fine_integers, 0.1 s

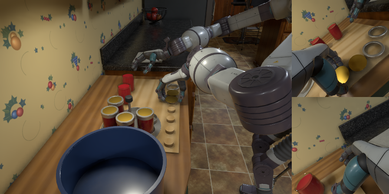R 811 55 85, 35 73 -58, 90 -43 0, 78, tips 22 9 153, 30 107 155, 6 107 154. L 564 229 33, 2 0 -100, -100 -6 -2, 58, tips 21 -17 154, 34 -96 155, 9 -96 155. Base. Camera 312 1083 551, 36 -79 -50, -92 -40 -4
81137,5505,8480,-20564,-12922,-10553,7769,2200,872,15281,2998,10678,15470,582,10685,15421,56424,22922,3295,-22798,21415,-236,5805,2138,-1740,15363,3370,-9569,15496,912,-9601,15493,0,0,0

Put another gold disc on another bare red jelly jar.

81151,5492,8511,-20564,-12925,-10549,7790,2181,869,15275,3004,10747,15442,587,10663,15418,56415,22929,3209,-22836,21370,-227,5655,2135,-1876,15362,3366,-9554,15493,933,-9583,15488,3,10,0
